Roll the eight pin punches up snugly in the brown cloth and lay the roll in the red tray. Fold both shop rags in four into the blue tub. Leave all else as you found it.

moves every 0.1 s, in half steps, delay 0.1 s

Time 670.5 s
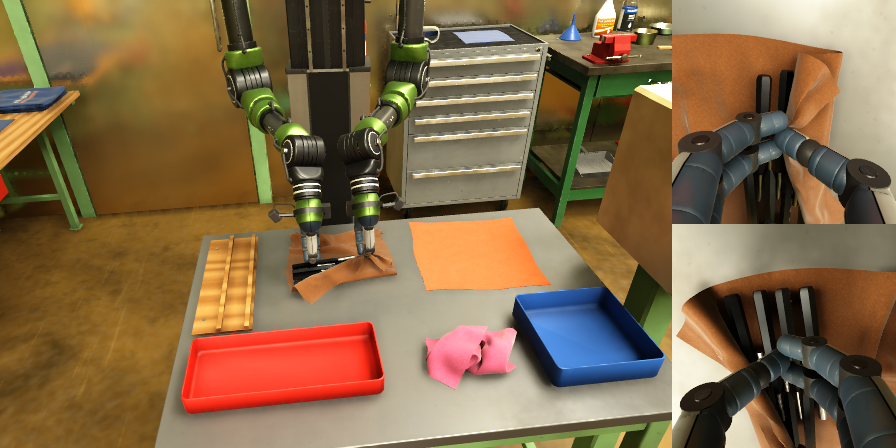C533 R482670470500600500487500599000t500496644i512504646m488504646e442601564 L513670474500600500513500401000t500502641i512494645m488493645e544601570

hold
hold
hold
hold
hold
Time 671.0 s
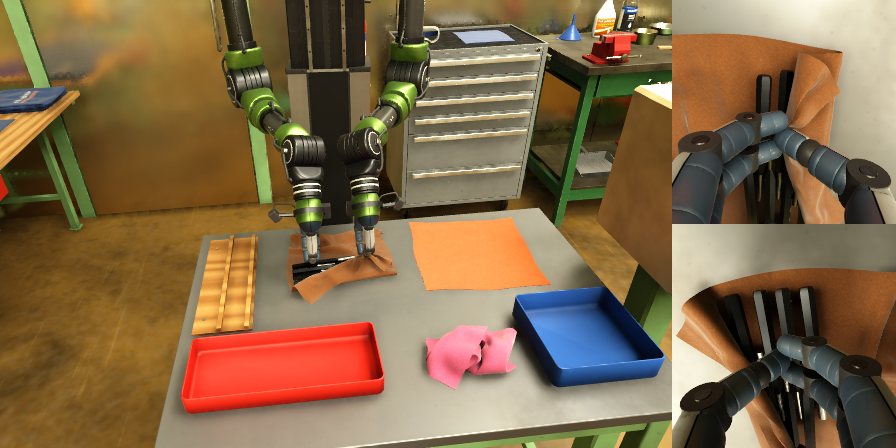C533 R482670470500600500487500599000t500496644i512504646m488504646e442601564 L513670474500600500513500401000t500502641i512494645m488493645e544601570

hold
hold
R500498496
R499496490t500498500i500501500m500501500
R500494478t500490501i500508500m500509500
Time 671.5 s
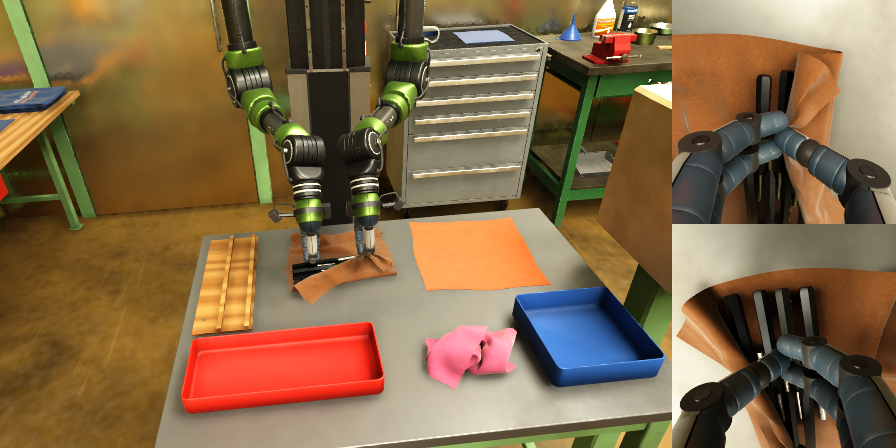C533 R482670470500600500487500599000t500496644i512504646m488504646e442600564 L513670474500600500513500401000t500502641i512494645m488493645e544601570

R499494468502500500500t500492501i500506500m500506500
R499492460t500487501i500512500m500512500
R496492452t500495501i500506501m500506501
R496492452t500491500i500510500m500510500
R498494450t500496500i500505500m500505500
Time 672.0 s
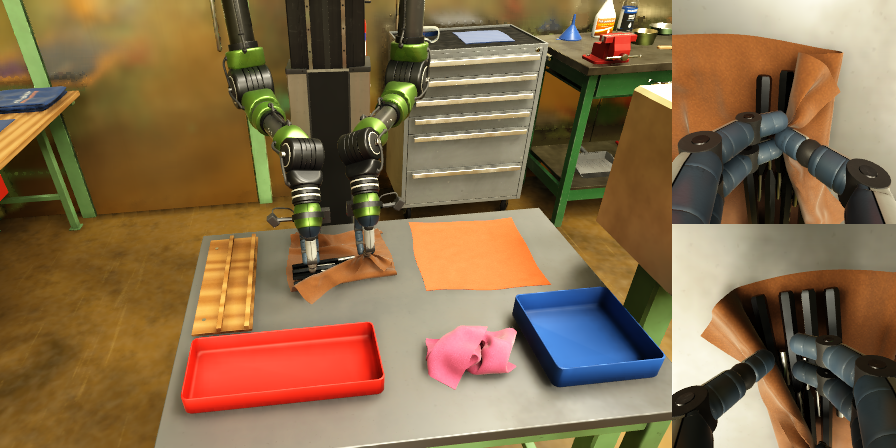C533 R482669464500600501487499599014t500483645i512514646m488514646e444599558 L513670474500600500513500401000t500502641i512494645m488493645e544601570

R498496450502500500500t500494500i500507500m500507500
R497502448
R497506446504500500500t500496500i500505500m500504500
R497512446504500500500t500496500i500504500m500504500
R498514454504500500500i500503500
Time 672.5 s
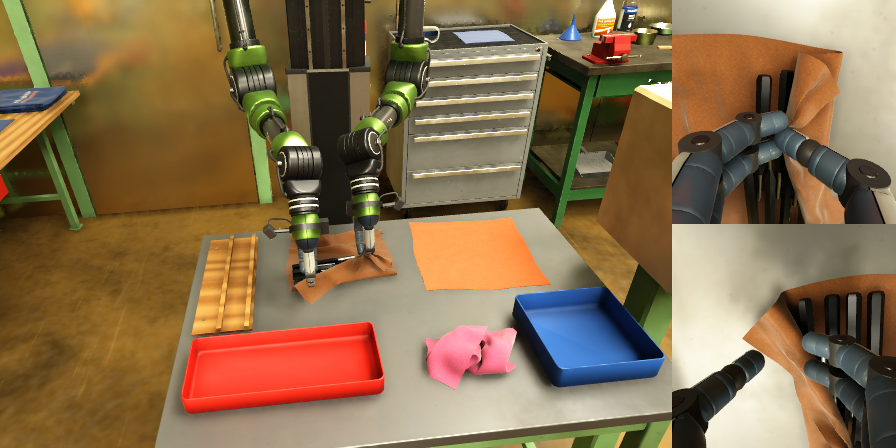C533 R482669453500600503487497599029t500476645i512523647m488523647e447596548 L513670474500600500513500401000t500502641i512494645m488493645e544601570

R499516464504500502500i500502500
R500518478
R499520490
R500522498
R498524502
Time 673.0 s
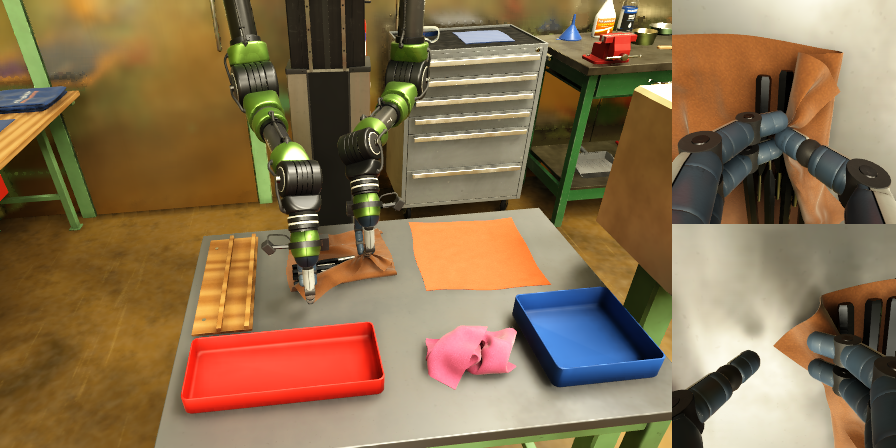C533 R482673446499600506487494599035t500473646i512526647m488526647e450592538 L513670474500600500513500401000t500502641i512494645m488493645e544601570

R498522502
R500518502
R500514502
R500510502
R500506502
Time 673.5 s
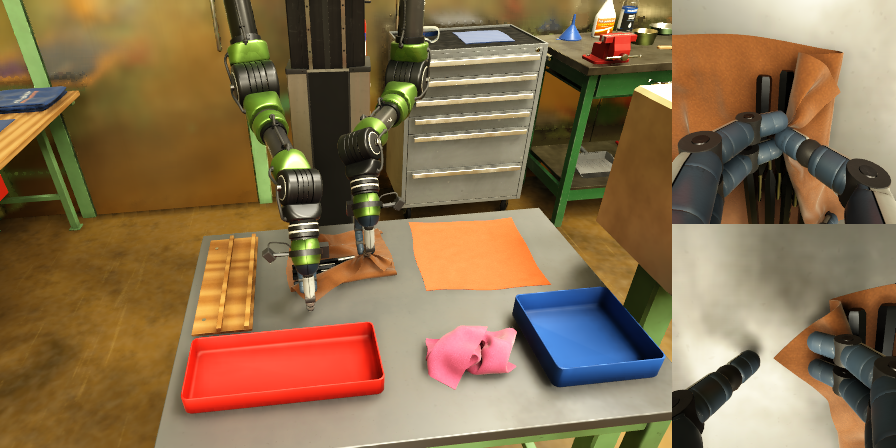C533 R482677446499600506487494599035t500473646i512526647m488526647e451591537 L513670474500600500513500401000t500502641i512494645m488493645e544601570

R498506504
hold
hold
Rt500498501
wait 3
Rt500497501
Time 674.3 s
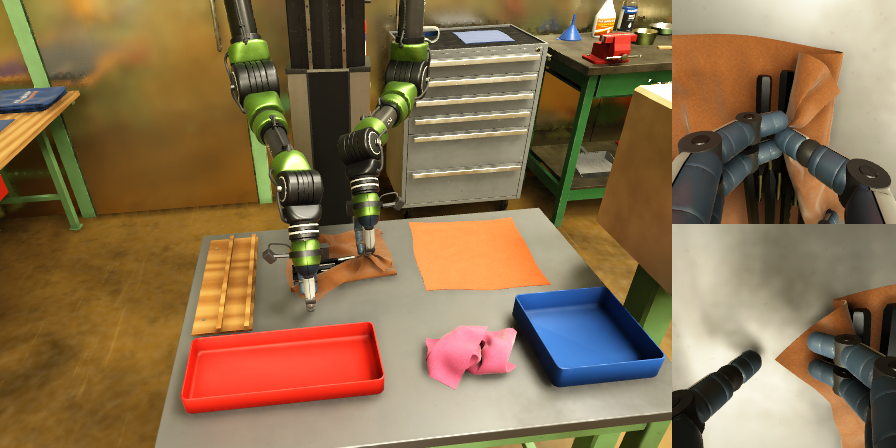C533 R482677446499600505487495599034t500474645i512526647m488526647e451591536 L513670474500600500513500401000t500502641i512494645m488493645e544601570

hold
hold
hold
Rt500496501
hold
hold
Rt500496501
hold
hold
Rt500495501
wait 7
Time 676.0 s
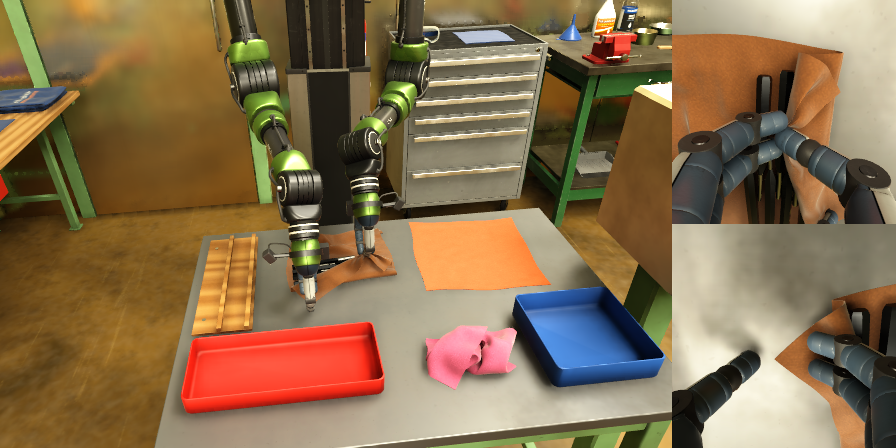C533 R482677446499600505487495599035t500473645i512526647m488526647e451591537 L513670474500600500513500401000t500502641i512494645m488493645e544601570

hold
Rt500495502
hold
hold
Rt500494501
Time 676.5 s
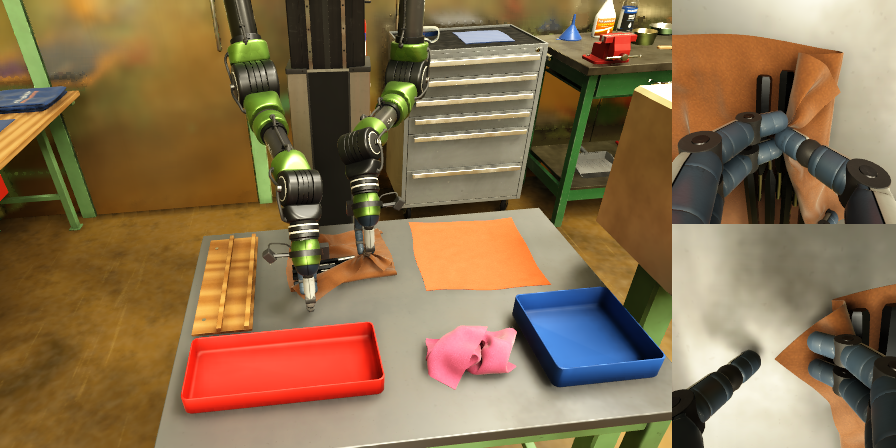C533 R482677446499600505487495599035t500474646i512526647m488526647e451591537 L513670474500600500513500401000t500502641i512494645m488493645e544601570

hold
hold
hold
hold
hold
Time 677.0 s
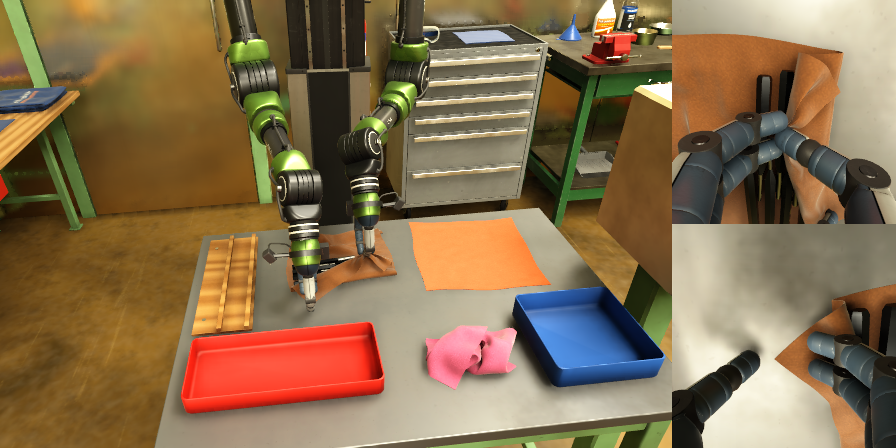C533 R482677446499600505487495599035t500473646i512526647m488526647e451591537 L513670474500600500513500401000t500502641i512494645m488493645e544601570

hold
hold
Rt500494501
hold
hold
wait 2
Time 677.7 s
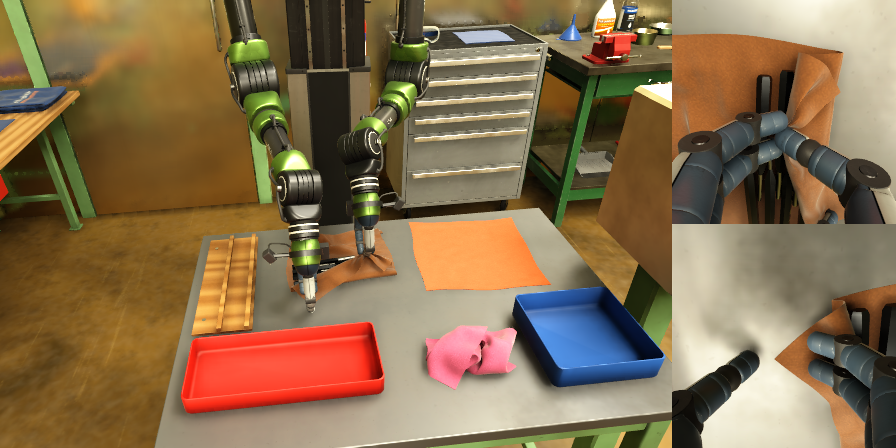C533 R482677446499600505487495599036t500472645i512526647m488526647e451591537 L513670474500600500513500401000t500502641i512494645m488493645e544601570

hold
hold
Rt500495501
hold
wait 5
Rt500496501
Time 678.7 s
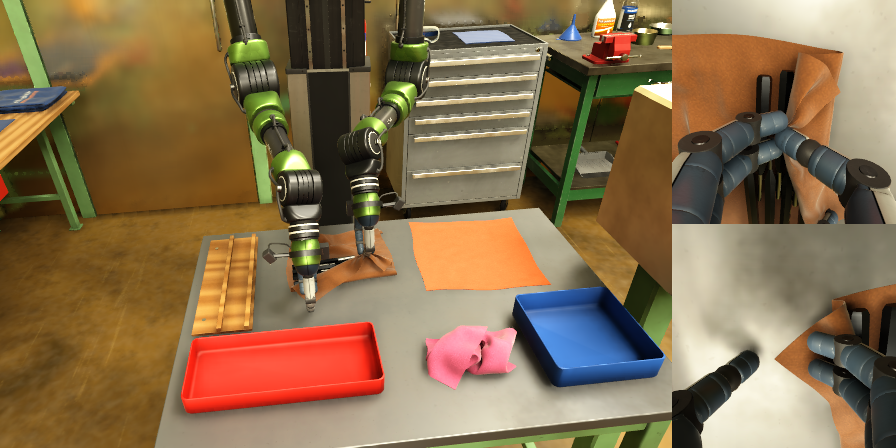C533 R482677446499600505487495599036t500472645i512526647m488526647e451591537 L513670474500600500513500401000t500502641i512494645m488493645e544601570

hold
hold
hold
hold
hold
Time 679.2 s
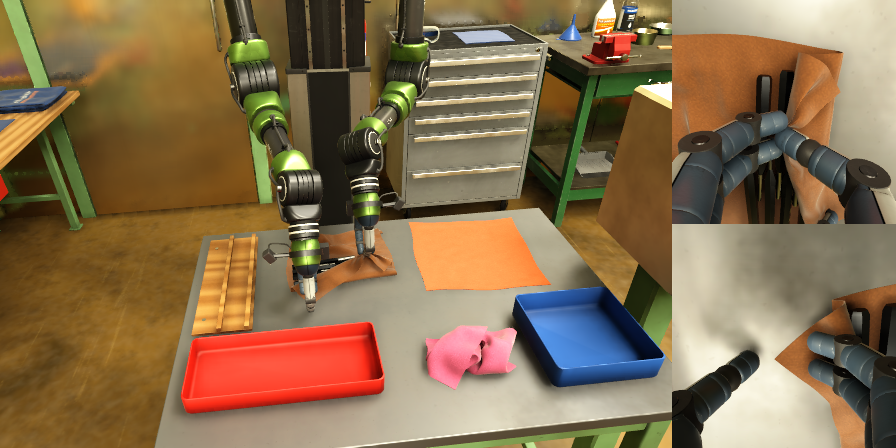C533 R482677446499600505487495599036t500473645i512526647m488526647e451591537 L513670474500600500513500401000t500502641i512494645m488493645e544601570

hold
hold
hold
hold
Rt500496502
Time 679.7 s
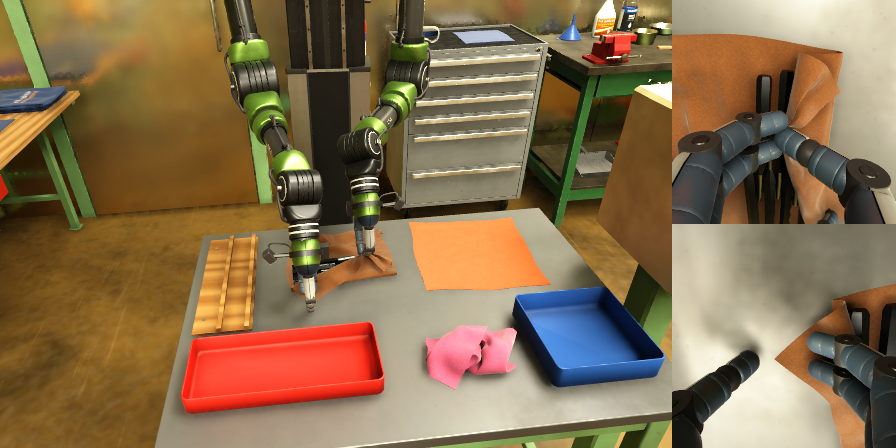C533 R482677446499600505487495599036t500473645i512526647m488526647e451591537 L513670474500600500513500401000t500502641i512494645m488493645e544601570

hold
hold
Rt500496501
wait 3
R498506504500500500500
Rt500499500m500499500
R501506506i500499500
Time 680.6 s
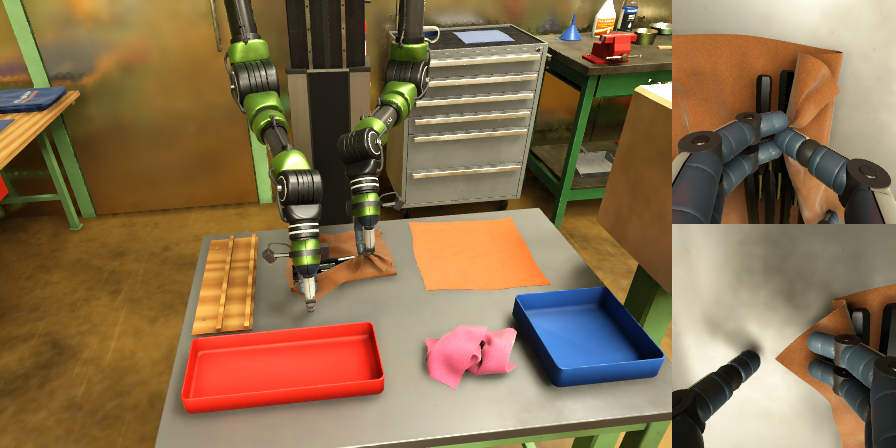C533 R482677446499600504487496599035t500473646i512526647m488526647e451591537 L513670474500600500513500401000t500502641i512494645m488493645e544601570

R501506508t500502500i500497500m500497500
Rt500506498i500496499m500496499
R503506510t500513496i500491498m500491498
R501506510t500521493i500486496m500486496
R501502510502500500500t500519493i500485495m500485495
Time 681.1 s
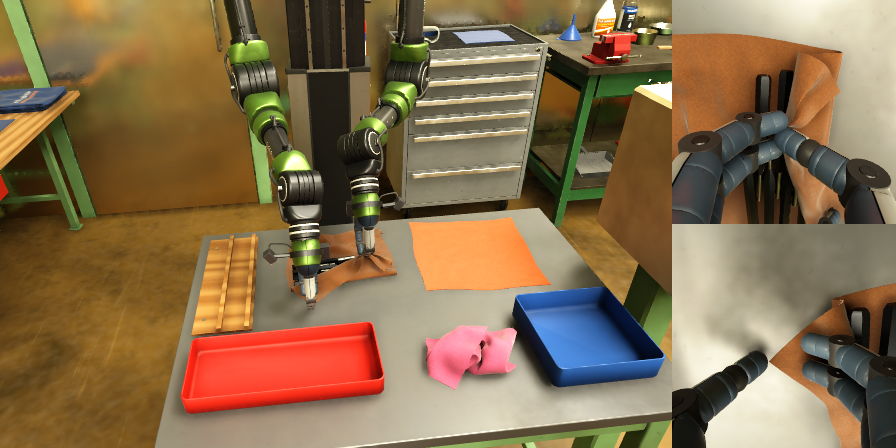C533 R482678446499600504487496599019t500482643i512519645m488519645e451592537 L513670474500600500513500401000t500502641i512494645m488493645e544602570

R499500508502500500500t500512496i500489497m500489497
Rt500489506i500507504m500507504
R499498506502500500500t500484508
Rt500488506i500508504m500508504
R499500508t500493503m500504502
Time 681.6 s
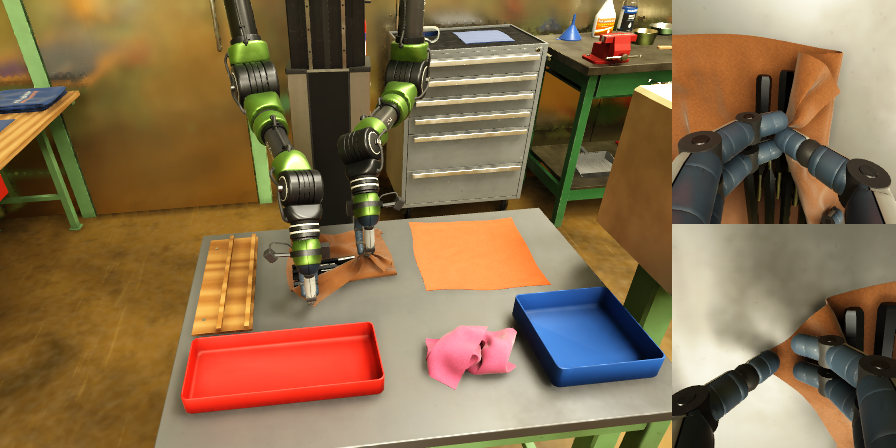C533 R482678447499600505487495599012t500486644i512516646m488515646e451592538 L513670474500600500513500401000t500502641i512494645m488493645e544601570

R499504506502500500500t500496502m500499500
R499504506t500502500i500496499m500495499
R499504506t500506498i500493498m500492498
Rt500507498i500493498m500493498
Rt500503499i500496499m500497499
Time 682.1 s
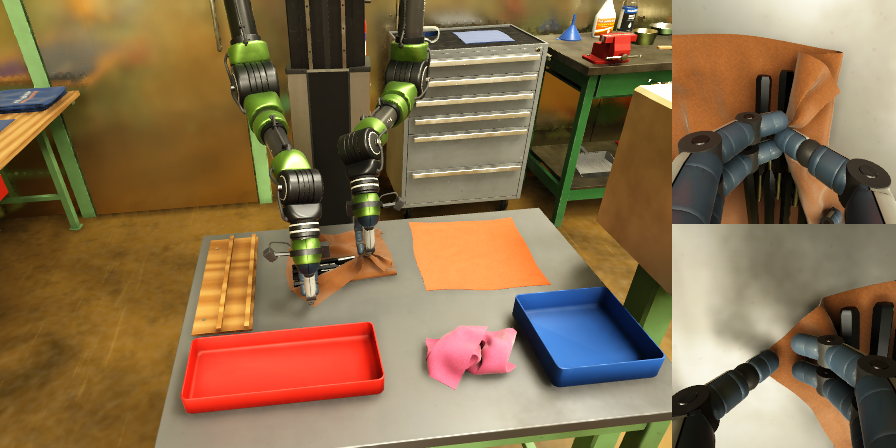C533 R482678448500600506487494599006t500489643i512513646m488511646e451592538 L513670474500600500513500401000t500502641i512494645m488493645e544601570

Rt500500501i500499500
Rt500498502m500501501
Rt500497502i500501501
hold
hold
hold
hold
hold
Rm500501500
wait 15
Ri500501500
hold
hold
hold
hold
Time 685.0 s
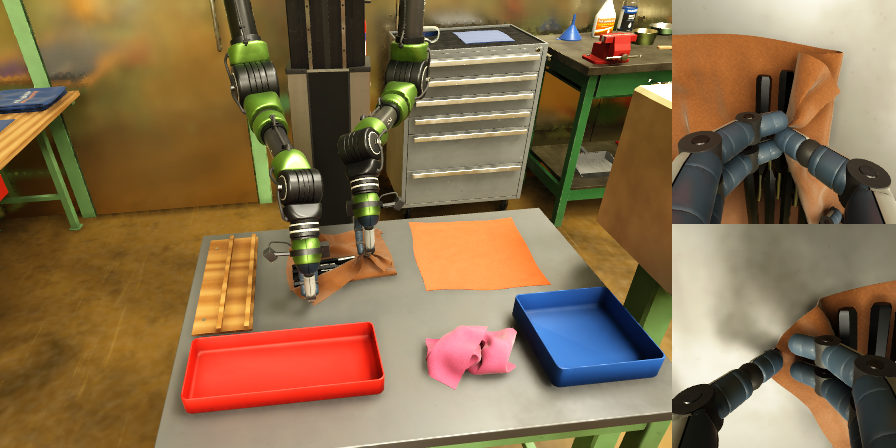C533 R482678448499600506487494599004t500491644i512512646m488511646e450592538 L513670474500600500513500401000t500502641i512494645m488493645e544601570

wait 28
R498502504506500501500t500499501i500499500m500499500
R499504506510500501500t500506498i500493498m500493498
Rt500515492i500486494m500486494
R499502506t500520489i500482492m500482492
R499500506
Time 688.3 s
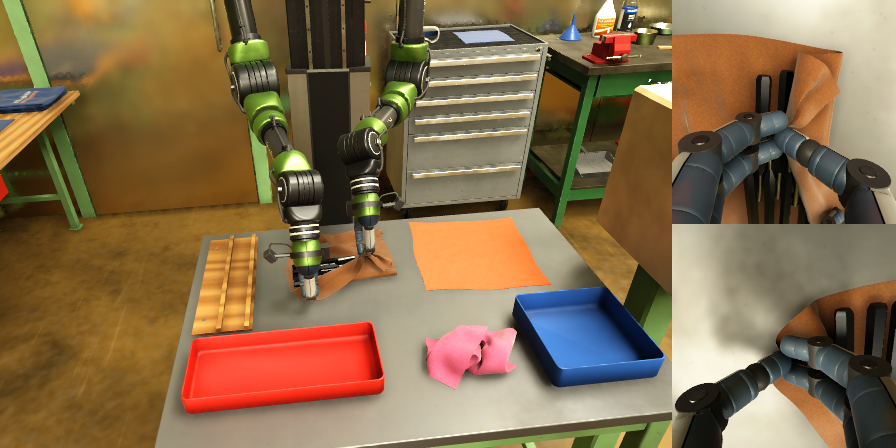C533 R482679449499599510487490599000t500498640i512505643m488504644e451591537 L513670474500600500513500401000t500502641i512494645m488493645e544602570

hold
Ri500488494m500488494
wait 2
Rm500488494
R500498502
hold
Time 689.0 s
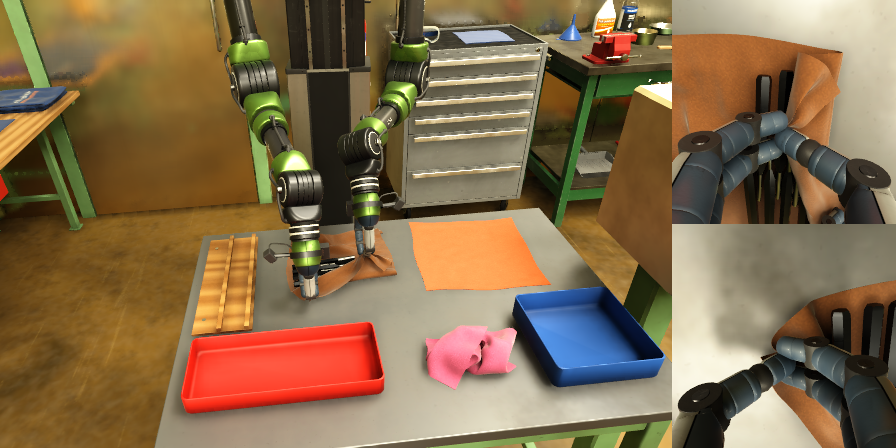C533 R482679449499599511487489599000t500500640i512503643m488503643e451591537 L513670474500600500513500401000t500502641i512494645m488493645e544601570

hold
hold
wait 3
R500496502498500500500
R500492504
R499486506496500500500
